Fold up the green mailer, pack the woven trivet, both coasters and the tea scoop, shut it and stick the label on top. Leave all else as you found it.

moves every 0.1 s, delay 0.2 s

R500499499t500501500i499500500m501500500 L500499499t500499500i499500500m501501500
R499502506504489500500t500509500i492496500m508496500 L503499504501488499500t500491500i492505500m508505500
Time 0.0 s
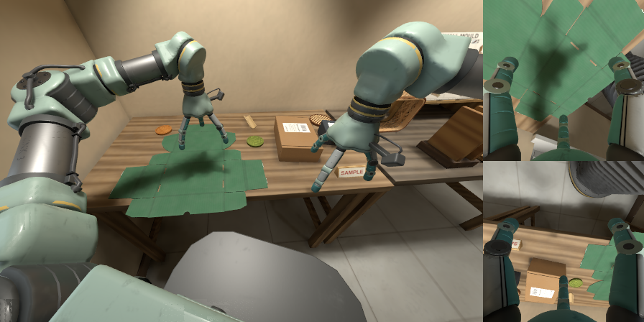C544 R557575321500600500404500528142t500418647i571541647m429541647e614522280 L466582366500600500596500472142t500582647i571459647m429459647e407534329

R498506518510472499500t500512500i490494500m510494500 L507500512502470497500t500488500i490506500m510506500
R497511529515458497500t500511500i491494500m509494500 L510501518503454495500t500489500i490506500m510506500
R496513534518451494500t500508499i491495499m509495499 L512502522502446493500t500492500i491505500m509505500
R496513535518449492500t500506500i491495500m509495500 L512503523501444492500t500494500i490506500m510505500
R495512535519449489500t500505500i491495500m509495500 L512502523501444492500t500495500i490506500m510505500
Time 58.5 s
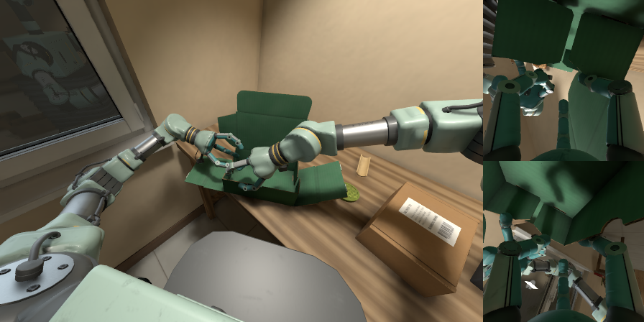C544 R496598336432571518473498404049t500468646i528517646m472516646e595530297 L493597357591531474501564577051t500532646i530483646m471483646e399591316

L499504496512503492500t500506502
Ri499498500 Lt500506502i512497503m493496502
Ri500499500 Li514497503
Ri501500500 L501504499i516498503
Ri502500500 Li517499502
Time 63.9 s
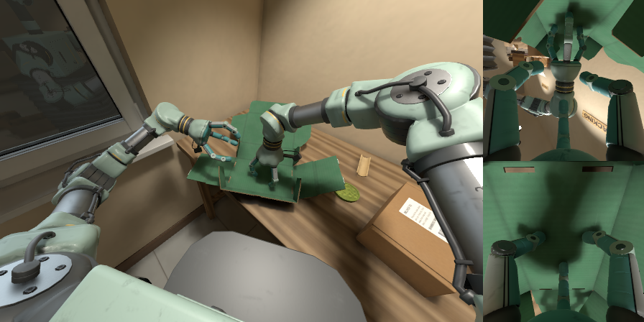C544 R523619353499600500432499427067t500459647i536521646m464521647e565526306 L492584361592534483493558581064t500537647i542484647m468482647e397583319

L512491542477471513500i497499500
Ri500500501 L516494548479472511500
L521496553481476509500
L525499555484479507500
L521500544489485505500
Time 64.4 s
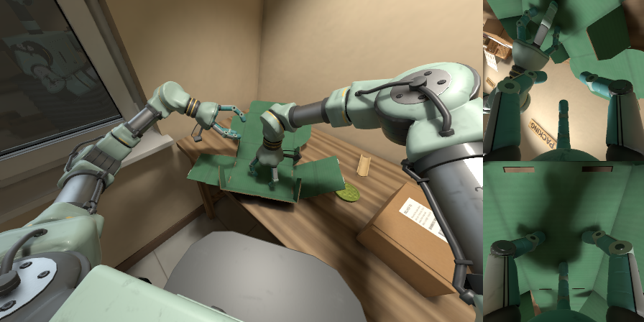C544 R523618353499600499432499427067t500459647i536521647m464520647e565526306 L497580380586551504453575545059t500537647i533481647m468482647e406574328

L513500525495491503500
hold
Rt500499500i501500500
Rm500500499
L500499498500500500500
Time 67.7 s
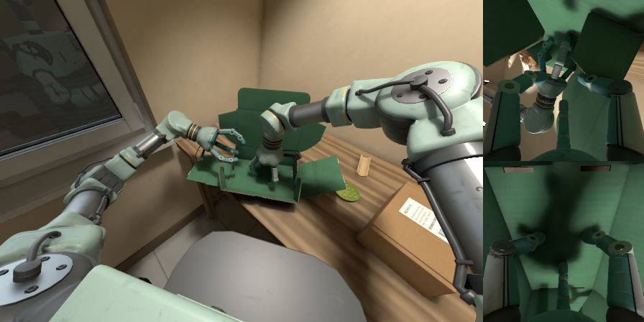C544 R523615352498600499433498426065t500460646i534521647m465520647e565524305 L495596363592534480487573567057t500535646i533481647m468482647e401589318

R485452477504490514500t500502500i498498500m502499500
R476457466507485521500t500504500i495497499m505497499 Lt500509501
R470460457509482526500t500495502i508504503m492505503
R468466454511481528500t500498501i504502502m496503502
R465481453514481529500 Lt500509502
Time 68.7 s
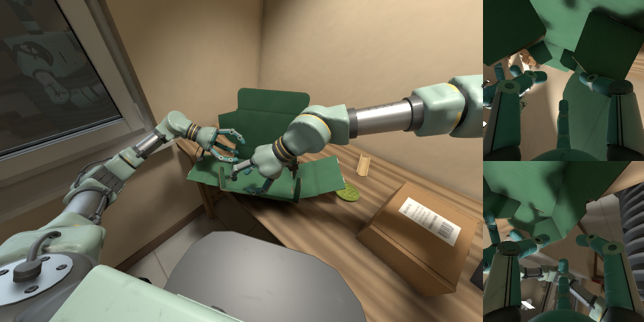C544 R498596325437577513476496403045t500468646i525515646m474515646e596523294 L495596363592534481487573568059t500537647i533481647m468482647e400589318

R498526508502498504500
R502514516
R503503515i501500500
R503496511
R503491510
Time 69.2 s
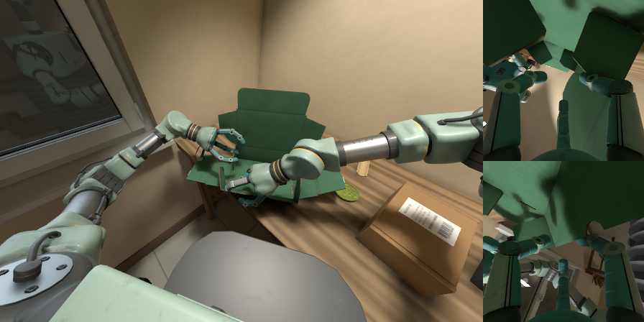C544 R496605327430570513481499402048t500468646i527516647m472516646e597534297 L495596363592534480487573568059t500537647i533481647m468482647e400589318

R504488511 Lt500510501
R504487514
R504487516
R504488517
R504490518
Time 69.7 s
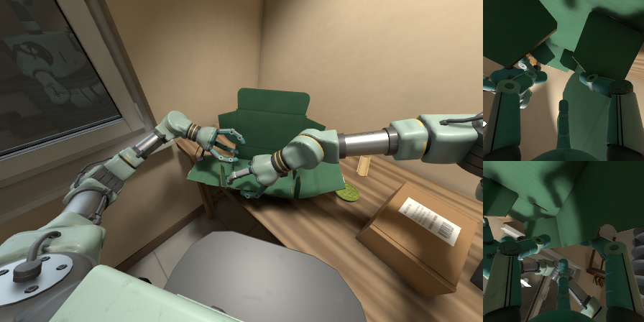C544 R497601333430570513480499402050t500468646i529517647m472516646e598536297 L495596363592534481487573568059t500537647i533481647m468482647e400589318

R504492519i498498499
R504494518i497497499 L501506499499500500500i499500500
R503496513i497496499 L500507498504501497500
R502497507i496495499 L499508496509503495500t500503500i498501500m501501500
R501498503i496494499 L498509495513504493500m501500500
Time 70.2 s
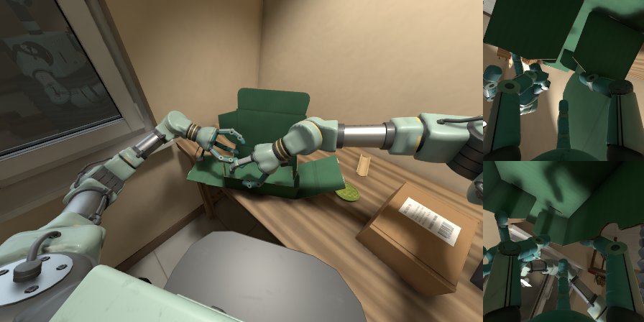C544 R499598340430571513480498402051t500468646i530519647m472516646e598539298 L495596362592534481489571569059t500537647i532481647m468482647e400590318

R501499502 L498510495514505492500t500501500m501501500
R501499501i496493498 L498509495514505491500t500497500i494503499m506503499
Ri495493498 L499509495513504492500t500493499i490506497m510506497
L500507496509502494500t500502501i501500500m500499500
L501504497504501497500i504498501m497498501
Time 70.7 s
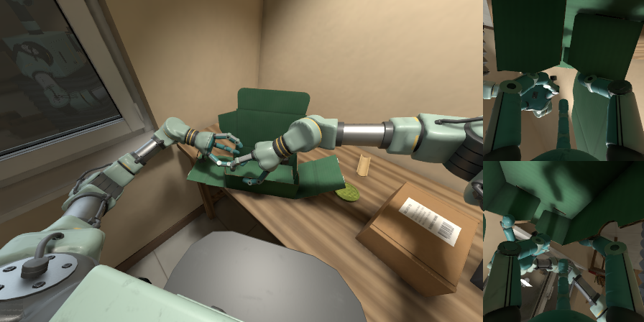C544 R499598341430570513480498402050t500468646i529518647m472516646e598539298 L494598361594527481501555584047t500531645i527484646m473484646e399594314

Ri496494499 Lt500507502i509497502
Lt500507502i510497502
Li510498501
Lt500506501i510498501
Lt500506501i510498501
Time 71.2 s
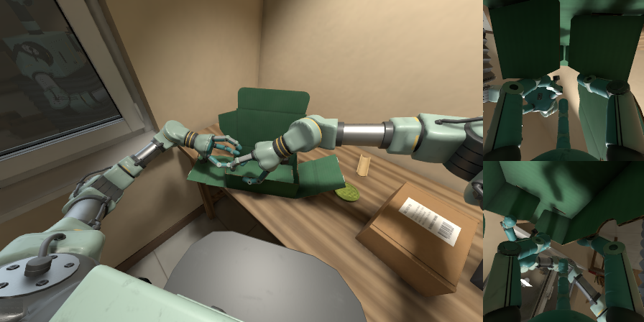C544 R499598341430570513480498402048t500468646i528516647m472516646e598539298 L493598360595525480504551586051t500534647i526482646m470482647e399595314

Li510499501
R501495499 Li510499501
R503480498500501500500 Lt500506500i510500500
R510467496497503500500t500498500i498496498m499501500 Li510500500
R529465494492509501500 Lt500507500i510501500
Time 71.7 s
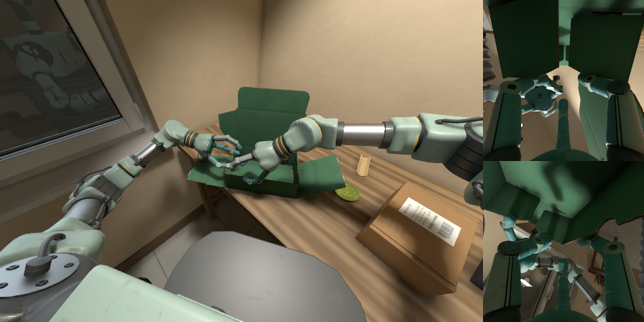C544 R499597341430570513480498402047t500468646i527515647m472516646e598538297 L493598360595525480504551586054t500534647i529481647m470482647e399595314

R549474493485514503500t500498500i503503500m498502500
R564483493481518504500i504505501 Li510503501
R570489493479520505500t500498500i505505501m498501500 Lt500505501
R571492493479521504500 Lt500502500i505503500m501501499
R570493493480520503500 Lt500497499i496506498m506503498
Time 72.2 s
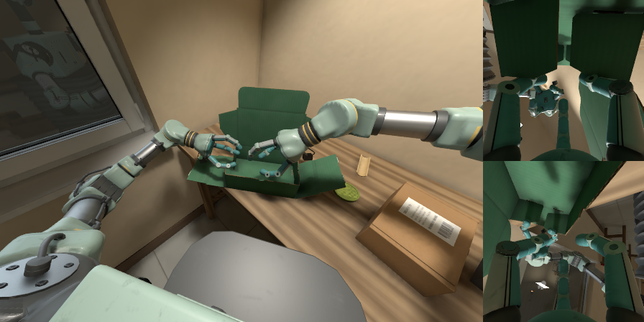C544 R519586339430570513461478411052t500465646i529516646m470517646e612534286 L493598360595525480504552585056t500536646i531479647m470482647e399595314

R570494496483517500500 L501506500t500493499i491508497m510506497
R570495498486515497500m501500500 Lt500493499i492508498
R570496501489512493500t500504499i495498499m506497499e515489476 Lt500496500i496505499m503502499
R570496503491511491500t500502500i498500500m502499500e510486480 Lt500501501i502502501m498499501
R570496504493510490500t500506499i492496498m508495498e507487484 Lt500503501i505500502m495497502
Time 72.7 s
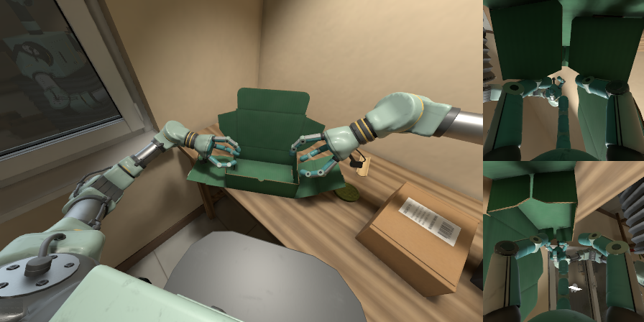C544 R550584338434574513440458432054t500465646i530517646m470517646e625533270 L493599360595525480504552585037t500528645i521485644m479488644e399595314

R570497504493510489500t500501501i500500501m499500501e505488486 Lt500504501i506500502m495497502
R570497504493510489500t500504499i495497499m506497498e503489489 Lt500504501i506500501m496498501
R567500502494509490500t500499501i503501502m497502501e502492492 Lt500504501i506500501m497498501
R556513495496506493500i502501501 Li506500501
R542528488 Lt500504501m498499501
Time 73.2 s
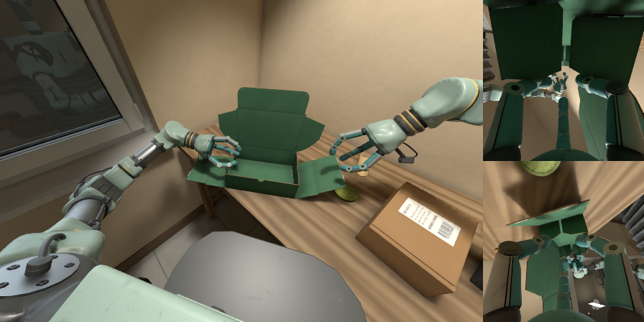C544 R581583340448584514425462446043t500470646i525514645m476514645e628527264 L493599360595525480504552586044t500530646i523483646m473484646e399595314

R526538487500501498500 Li506501501m498499500
R512541490502501499500
R500540495503501499500
R491534499503500500500t500498500i502501500m498501500
R483516502503498501500
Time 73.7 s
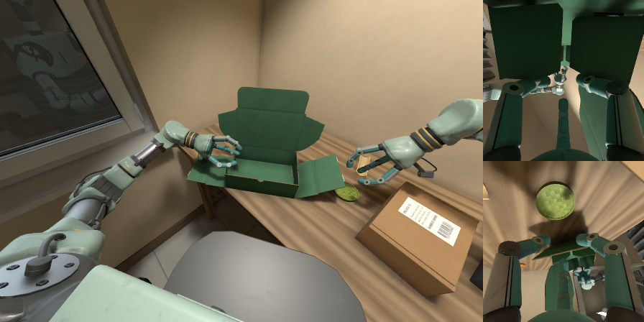C544 R592598337451586515422465449048t500468647i528516647m472516646e633535259 L493598360595525480504552586048t500531646i524482646m471483646e398595314

R479497504503495503500t500496500i504502500m496502500
R477484506504493503500i503502500
R476481506504492504500t500496500i504503500m495503500 Li505501500
R475481506504492504500t500497500i503502500m495503500
R475482506503492504500t500496500i504502500m494504500
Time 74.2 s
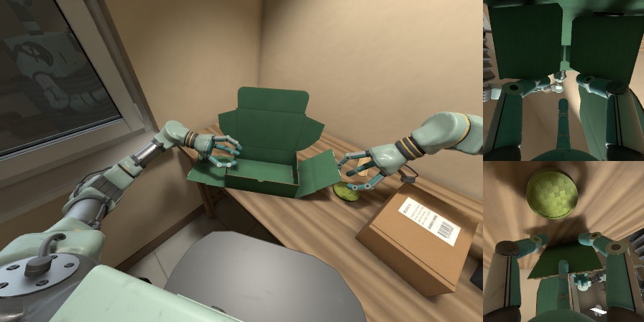C544 R584599339447583516427465441057t500463647i532518647m469518646e632537262 L493598360595525480504552586048t500531646i525482646m471483646e398595314

R475482507504492504500t500497500m495504500
R476484507504492504500t500495500i504502500m494504500
R474488507504493504500i503502500m494504500
R473493506503493504500t500495500i504503500m493504500
R472496507504493504500t500496500i504502500m494503500e490502516
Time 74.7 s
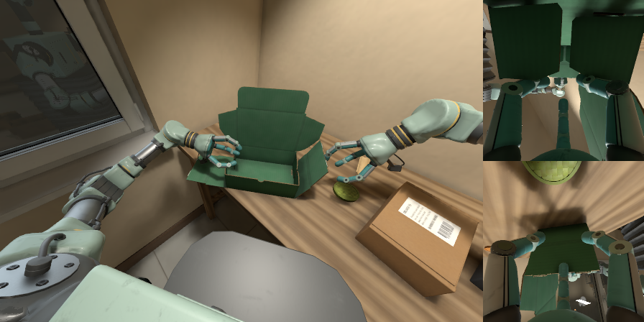C544 R573592342441579514437464431070t500458647i537521647m461523646e629536267 L493598360595525480504552585048t500531646i525481646m471483646e399595314

R472498507504493504500t500495500i505503500m493504500
R472498507504494504500t500496500
R472499507504495503500t500495500i505503500m494504500
R473501506502496501500t500496500m495503500
R474504505501498498500t500495500i505503500m494504500
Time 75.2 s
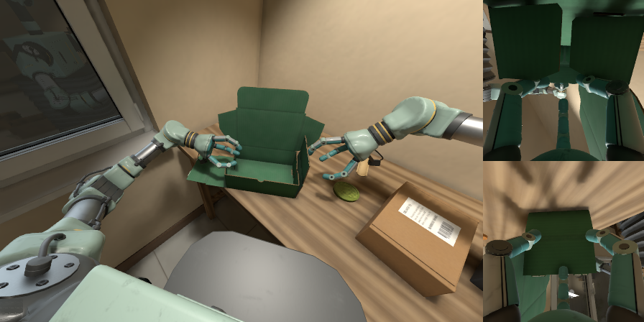C544 R561592345435575512446465424084t500451647i542524647m454526646e625537273 L493598360595525480504552585048t500531646i525481646m471483646e399595314

R475507504500499496500t500496500m494503500
R476510504499500494500t500495500i505503500m493504500
R477514504498500490500t500496500
R479519504498500486500t500496500i503502500m494504500
R481522503496500480500
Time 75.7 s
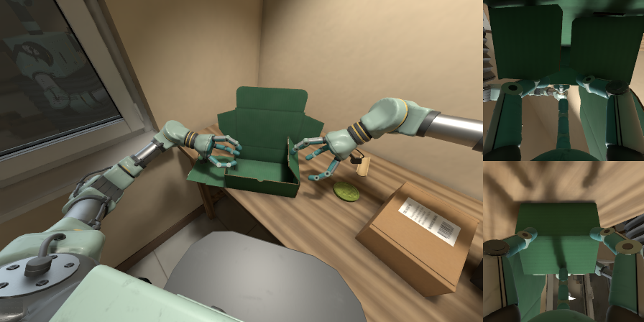C544 R551595347439579510445468423098t500444647i548528647m449529646e619536280 L493598360595525480504552586048t500531646i525481646m471483646e398595314

R486522502496500477500
R491515500497500481500m499501500
Rm501500500
R500502499m502499500
Rm503498500
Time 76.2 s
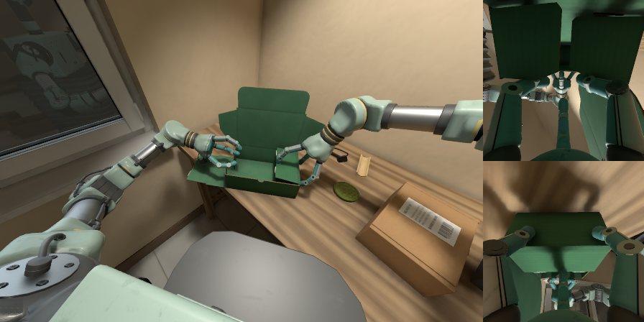C544 R546603348462592507438480424104t500442647i550529647m445532646e607528288 L494598360595525480504552585049t500531646i525481646m471483646e399595314

Rm504498500
Rm505497501
Rm506497501
Rt500501500i498499500m505497501
Rt500506500i492495500m509495501
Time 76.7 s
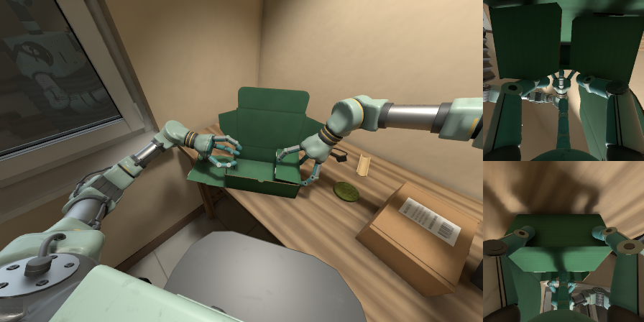C544 R546604348462592507438480424102t500442647i550529647m447531646e607528289 L494598360595525480504552585049t500531646i525481646m471483646e399595314

Rt500508500i489494500m511494500
Rt500508500i489494500m512493500
R500499499t500504500i495497500
Rt500499500i499500500m503498500
Rt500497500i502502500m499500500
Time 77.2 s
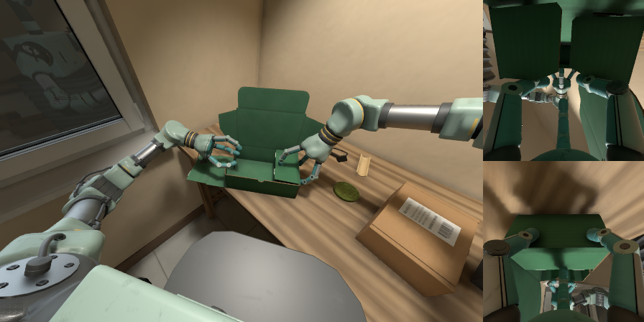C544 R546604348462592507438480424084t500449647i542523647m456525647e607528289 L493598360595525480504552585049t500531646i525481646m471483646e399595314

Rt500497500i503503500m498501500
R499502499499500497500
R499505499498500492500
R498509500497500488500t500501500
R498510500497500486500i498500500m502499500
